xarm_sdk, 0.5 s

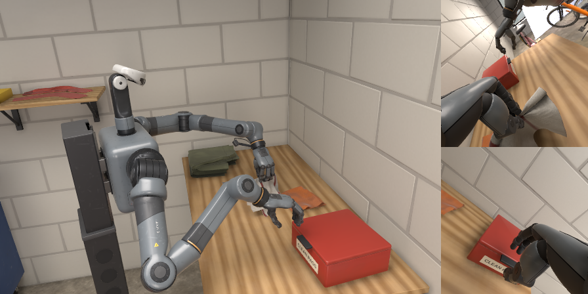R 465 -385 170, 25 -8 -97, 92 -28 26, 40, tips 17 19 123, 26 75 125, 6 75 125, -15 75 121. L 562 -75 162, 0 0 -100, 4 100 0, 1, tips 16 -24 123, 23 -41 121, 6 -42 122, -13 -47 121. Base. Camera -120 -1192 844, 38 85 -37, 90 -43 -6
right.set_servo_cartesian([465.0, -384.7, 170.5, 165.0, 0.1, 72.9])
right.set_gripper_position(356)
right.move_thumb(16.8, 18.5, 123.1)
right.move_index(26.1, 75.3, 124.6)
right.move_middle(5.6, 75.1, 124.7)
right.move_ring(-15.1, 75.3, 121.1)
left.set_servo_cartesian([561.6, -75.2, 161.6, -179.7, 0.2, 177.7])
left.set_gripper_position(7)
left.move_thumb(16.5, -24.0, 122.8)
left.move_index(22.9, -40.5, 121.1)
left.move_middle(5.6, -41.9, 121.7)
left.move_ring(-12.6, -47.3, 120.8)
base.move(0.0, 0.0, 0.0)

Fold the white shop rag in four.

right.set_servo_cartesian([465.0, -384.9, 170.6, 164.9, 0.1, 72.9])
right.set_gripper_position(357)
right.move_thumb(16.7, 18.3, 123.1)
right.move_index(26.1, 76.0, 124.6)
right.move_ring(-15.4, 75.3, 121.1)
left.set_servo_cartesian([534.5, -74.4, 177.5, -181.4, -1.1, 193.3])
left.set_gripper_position(0)
left.move_thumb(20.8, -60.3, 107.8)
left.move_index(22.2, -25.3, 111.3)
left.move_middle(5.6, -36.2, 117.9)
left.move_ring(-13.0, -47.4, 120.4)
